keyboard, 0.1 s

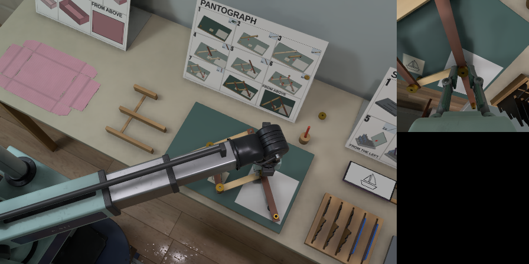R 138 1172 379, 0 100 0, 100 0 0, 23. Base. Camera 1239, -5 92 40, 100 5 0

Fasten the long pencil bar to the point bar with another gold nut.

> w1 x22
